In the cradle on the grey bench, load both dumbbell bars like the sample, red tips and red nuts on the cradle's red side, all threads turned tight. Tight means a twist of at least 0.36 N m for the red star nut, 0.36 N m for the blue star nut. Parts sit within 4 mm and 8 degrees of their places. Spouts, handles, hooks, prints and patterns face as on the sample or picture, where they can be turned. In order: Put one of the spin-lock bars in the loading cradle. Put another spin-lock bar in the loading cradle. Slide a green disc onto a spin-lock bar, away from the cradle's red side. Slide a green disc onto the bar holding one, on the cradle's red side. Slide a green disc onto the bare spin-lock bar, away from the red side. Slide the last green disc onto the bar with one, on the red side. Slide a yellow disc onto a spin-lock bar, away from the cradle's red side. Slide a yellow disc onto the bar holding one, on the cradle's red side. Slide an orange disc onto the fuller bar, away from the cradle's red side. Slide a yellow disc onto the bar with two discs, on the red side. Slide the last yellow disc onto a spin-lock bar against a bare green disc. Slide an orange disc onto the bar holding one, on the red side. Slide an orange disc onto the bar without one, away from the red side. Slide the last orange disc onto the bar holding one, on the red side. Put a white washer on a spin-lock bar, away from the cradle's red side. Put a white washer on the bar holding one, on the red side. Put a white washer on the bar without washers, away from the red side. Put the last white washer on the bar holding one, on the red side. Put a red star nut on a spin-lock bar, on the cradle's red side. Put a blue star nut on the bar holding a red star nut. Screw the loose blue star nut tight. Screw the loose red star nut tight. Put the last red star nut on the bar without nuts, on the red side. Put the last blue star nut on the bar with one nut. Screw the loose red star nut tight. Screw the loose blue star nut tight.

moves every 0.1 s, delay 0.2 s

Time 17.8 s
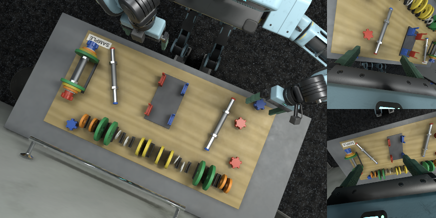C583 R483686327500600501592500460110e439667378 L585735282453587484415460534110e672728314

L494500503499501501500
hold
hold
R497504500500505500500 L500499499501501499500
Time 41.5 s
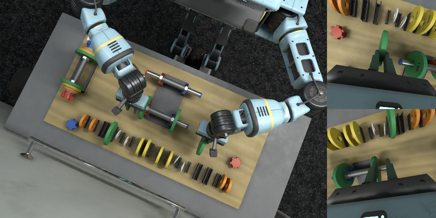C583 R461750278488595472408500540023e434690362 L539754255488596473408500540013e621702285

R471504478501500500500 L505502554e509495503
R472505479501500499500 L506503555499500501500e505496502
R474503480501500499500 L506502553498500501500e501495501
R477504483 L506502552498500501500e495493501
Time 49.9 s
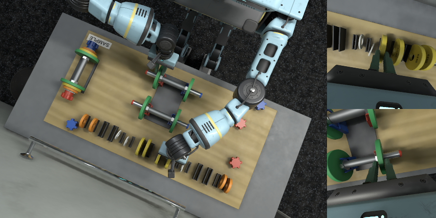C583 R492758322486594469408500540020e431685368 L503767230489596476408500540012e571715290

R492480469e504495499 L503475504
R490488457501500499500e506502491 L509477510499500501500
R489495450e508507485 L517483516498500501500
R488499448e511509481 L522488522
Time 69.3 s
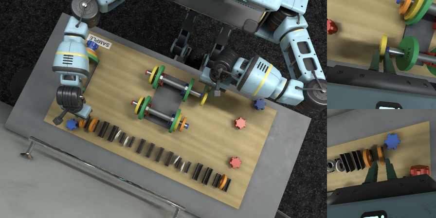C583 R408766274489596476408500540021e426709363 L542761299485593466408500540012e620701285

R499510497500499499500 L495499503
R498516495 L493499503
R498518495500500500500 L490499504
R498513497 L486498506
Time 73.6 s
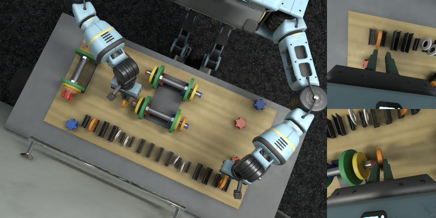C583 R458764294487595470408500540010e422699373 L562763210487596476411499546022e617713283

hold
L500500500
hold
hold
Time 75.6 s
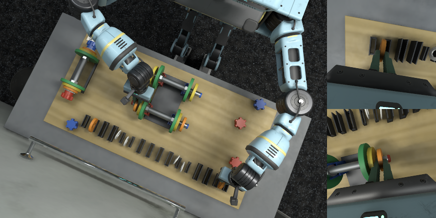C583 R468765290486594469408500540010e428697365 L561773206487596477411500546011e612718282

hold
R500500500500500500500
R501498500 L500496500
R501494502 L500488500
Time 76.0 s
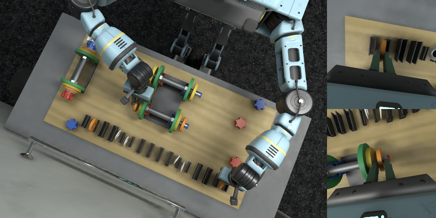C583 R468765290487594469408500540017e428697365 L561773206487596477411499546011e612718282

R501487504 L498481508e509487502
R501480507 L496481523499499500500e521485502
R493482504 L492485538e531489505
R480490496501500500500 L489491548500500502500e533492506
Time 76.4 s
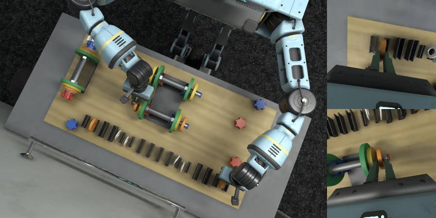C583 R468760291487594469408500540017e427695367 L560767210488596476411501545011e616714283

R470499489502500499503 L490497551499499501500e530492507
R467504486 L490499553e525495507
R467505484501500500500 L489497554499499501500e518495505
R466506485501500500500 L490498554e514495505
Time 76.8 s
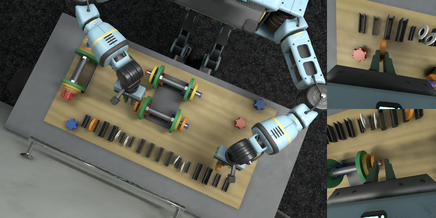C583 R457758287488595471408501540020e425696369 L555764232487596474411500545011e629711286

R467505485501500500500 L490498554500499501500e510494504
R467506485501500500500 L490498553499498501500
R467505485501500500500 L490498553
R467505485501500499500 L489498553500499500500
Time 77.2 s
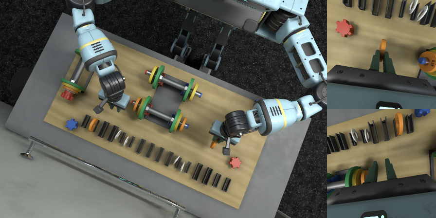C583 R442761280488596473408500540020e425700368 L551764255487595472410500543011e633709287

R467505485 L489498554500499500500e492494498
R468505485501500500500 L489498553499499501500e487490498
R470504487 L490498552499499501500
R473504487501500500500 L490498550499499500500
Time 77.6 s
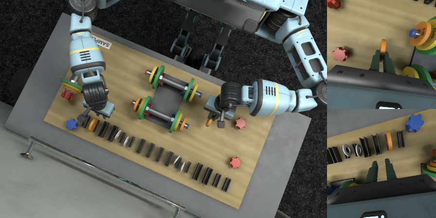C583 R428763274490596475408501540020e426705364 L546763278486595471409500541011e630706287

R480506490 L492499541499499500500
R489507494 L493501528
R496506497 L495502515
L498501506
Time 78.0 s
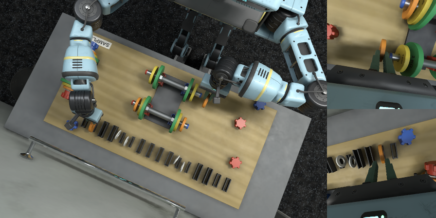C583 R419765269490597476408500540020e429708360 L542763295487594469408500540011e623704285

hold
L500500500
hold
R499502500 L498500500
R499505499 L496500502
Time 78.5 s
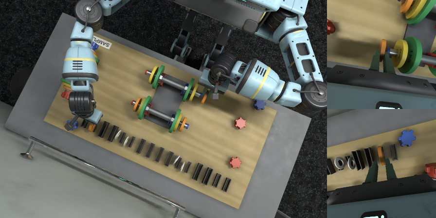C583 R419766269490596476408500540020e430709359 L541763298487594469408500540011e619704285

R499510498 L493500503
R498516496 L491499504
R498518495 L490499504
R499513496 L490500505e486496500
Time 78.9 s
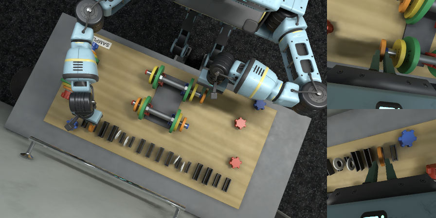C583 R418769268490596476408500540020e431711358 L539764299487594469408500540011e616704284

R500506499500500500479 L489500505e485497500
R499502500 L489499505e486498500
L491499504e489499500
L493499503e493498500
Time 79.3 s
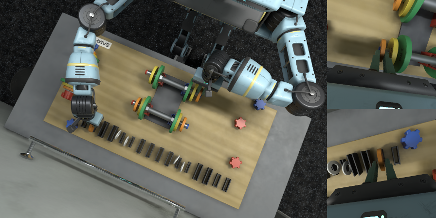C583 R418774267490596476408500540011e431713357 L534764301487594469408500540011e610703284

L496500502
L498500501
hold
hold
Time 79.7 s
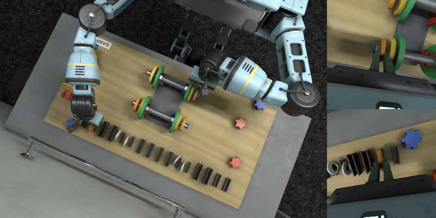C583 R418774267490596476408500540010e431713357 L532764302487594469408500540011e607703284

L500500500500499500510
L500500500500499500507
hold
hold
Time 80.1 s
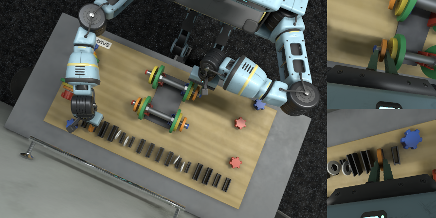C583 R418774267490596476408500540010e431713357 L533764301487594469408500539019e608703284

R500499500 L499499500
R500494500 L500493502
R501487501 L501486503
R508481508 L501481496
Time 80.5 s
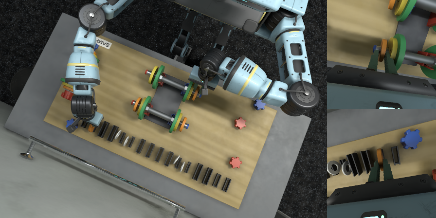C583 R418774267490596476408500540010e431713357 L532763302487594469408500539018e608702284

R516480518499500501500 L499480484
R525486526 L496490469501500500500
R530494532499500500500e480484530 L493500457502500500497e509504500
R532498535e483486530 L491505452e504506499
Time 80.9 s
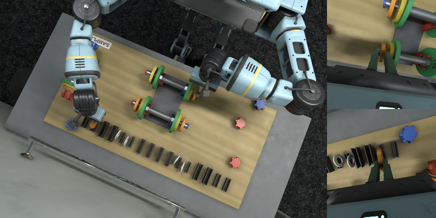C583 R424766274488596475408499540010e426707364 L532756295487594469408500540018e611700285

R532497536499500499500e485489528 L491504451500500500500
R532497536499500500500 L491505452500500499500
R533498536499500500500 L490505452
R533498536 L490506452501500500500
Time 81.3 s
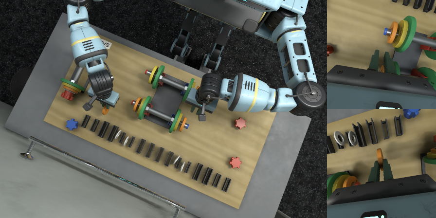C583 R438765290488595473408500540010e419702376 L528758273488595472408500540015e611703284

R533497536499500500500 L490506452
R533497536e496493514 L490506452500499500500
R532498536e498492511 L490507452500499500500
R533499536499500500500e499494508 L490509452501500499500
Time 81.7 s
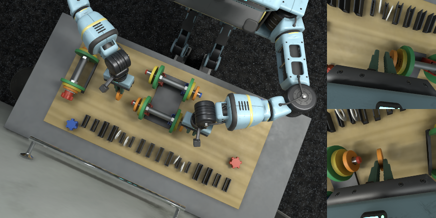C583 R453764306488595471408500540010e416700384 L524760252488596473408499539015e606708283

R532499535e500493506 L490510453
R530499533 L490511457500500500500
R528500530500500501500 L491512461
R522501522499500501500 L493512471
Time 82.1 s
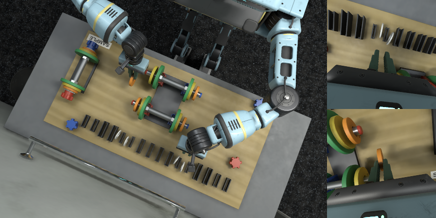C583 R466764322487595470408500540010e416697387 L520765231489596475408499539015e593713283

R515503512 L495511484
R508503505 L497507493500500500500
hold
R500499500
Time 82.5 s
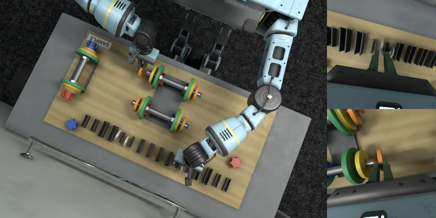C583 R473765328486594469408500540010e417696385 L518769223489596476408499539015e584716285

hold
L500500500
R502499499 L500503499
R505499498 L499507498499500500500
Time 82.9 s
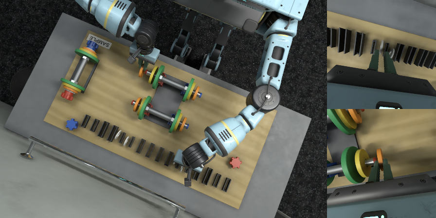C583 R473764328487594469408500540010e417696385 L518769223489596476408499539015e583717285

R507499497 L498510498
R508499496 L499512497
R510499496 L499511497
R511500495 L499508497500500500485
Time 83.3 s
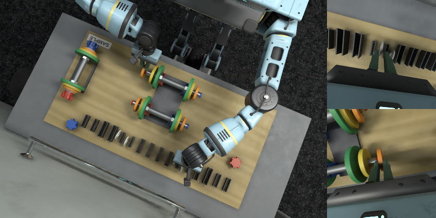C583 R476764327486594469408500540010e418696381 L517773222489596475408500539015e582719285

R512500495e507495488 L499505499
R511499495e508494489 L500502500
R509499496 Le499497500
R506500497
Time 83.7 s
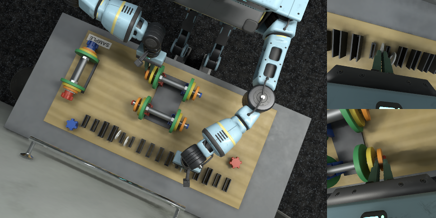C583 R481764325486594470408500540010e422694376 L517775221489596475408500539004e581720286

R503500499
hold
hold
hold
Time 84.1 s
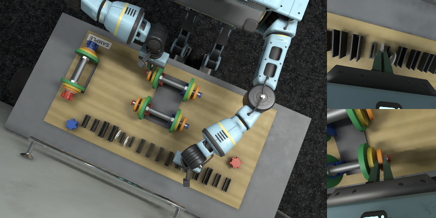C583 R483764324486594469408500540010e423693374 L517775221489596474408500539004e581719286

R500500500500500500510
R500500500500500500507
hold
hold
R500497501 L500500500
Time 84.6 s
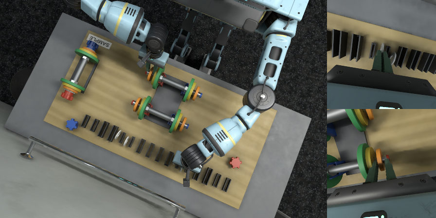C583 R482764325487594469408500540017e423693374 L517775221489596474408500539004e581719286

R501490503 L500497500
R499483501 L500491501
R493479490501501499500 L500483502
R486483477501502499497 L502481507
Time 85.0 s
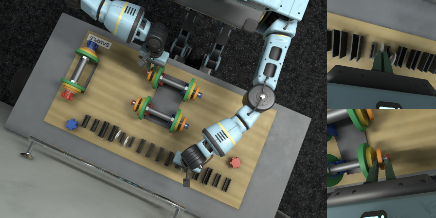C583 R483761325486594469408500540017e423691376 L517774221489596475408500539004e581718286

R479491464501503499500 L504485516
R475498455501503500500e504504491 L506490525499500500500
R474500453501503500500e506504487 L507493530e532489494
R475500453501503500500e507506484 L508495533499500501500e530489495
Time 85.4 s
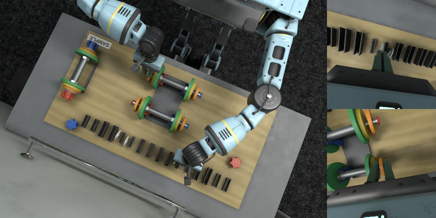C583 R476755313487595472410501543014e423692375 L518767226489596474408500539004e590714284

R474501453500503500500e509507482 L507494533499500501500e526490498
R474503453500503500500e511508480 L508496533
R474504452501503499500e514510477 L508495533499500500500
R475507453501502499500e517512474 L508495533499500501500
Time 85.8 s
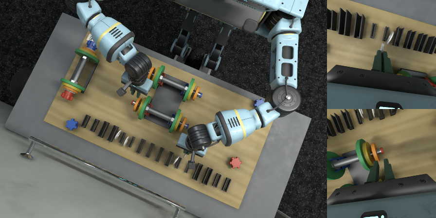C583 R464756292486596474412500547014e427695367 L521765241488595472408500539004e601710283

R476513454500502500500 L507496533
R477518456500503500500 L506497531499501500500
R478524458501503500500 L506499527499501500500
R481525465500503501500 L504501521
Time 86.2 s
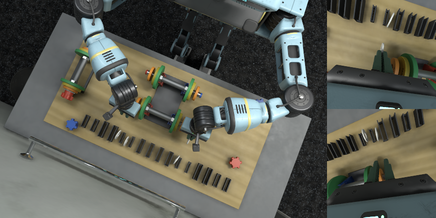C583 R454760271487596476414501551014e436702355 L525763255487595470408500539004e608708283

R488521477500502501500 L501503513500500501500
R494514488 L499503507
R498507495
hold
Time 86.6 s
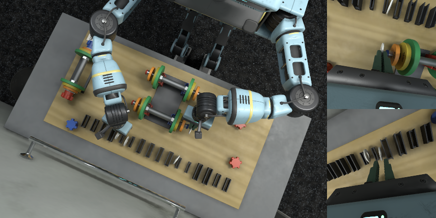C583 R447770258486597478416500554014e445710346 L526763263486594469408500540004e610708283

hold
R500504499 L497500501
R499508498 L495500502
R499511497 L492500503
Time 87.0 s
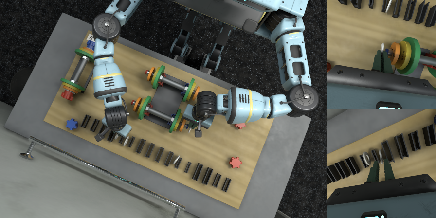C583 R447771258486596478416500554014e445711346 L526764264486594469408500540004e610708283

R498511497 L491500504e490497500
R498510498 L490500505e489495501
R499508498499501500485 L489501505
L492500504
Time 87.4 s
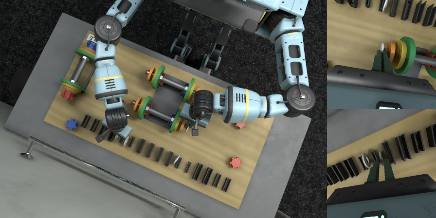C583 R446775257486596478416500554014e446713345 L522763265487594469408500540004e606707283

R499500499500500500500 L494500502
R500500500 L497500501
hold
hold
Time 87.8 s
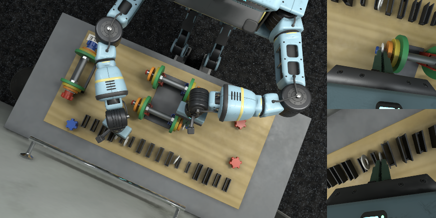C583 R446777256486596478416500554003e446714345 L519764266486594469408500540004e603707283

R499500500
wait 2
L500500500500500500510
L500500500500500500509
L499500500500500500500
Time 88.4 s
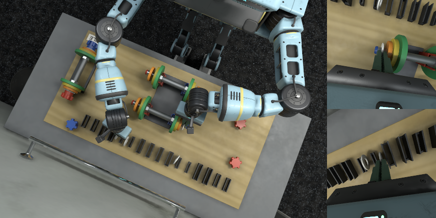C583 R446777256486596478416500554003e446714345 L519764267486594469408500540004e603707283

hold
R500499500 L499499501
R500493500 L500494503
R501486502 L501488502
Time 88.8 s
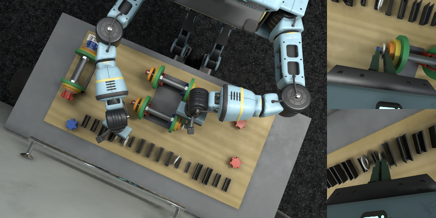C583 R446777256486596478416500554003e446714345 L519764266487594469408500539012e603707283

R503482511499499500500 L499487491501503500500
R507481522499497500500 L497491477501505499503
R511486532499496500500 L494501466502507499503
R515492539499495501500 L491509459502508499500
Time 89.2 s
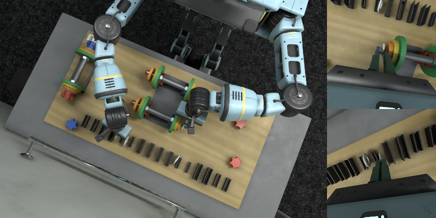C583 R447771259486596476415500553003e441709349 L519759264486594470409500542013e603706283

R516494543499495501500e472484532 L491513456502508499500e483510499
R516494545498495501500e475484533 L491512456501508499500
R516494544498495501500e478489531 L490511457501508499500
R515495541499495500500e483492526 L491512461501507499500
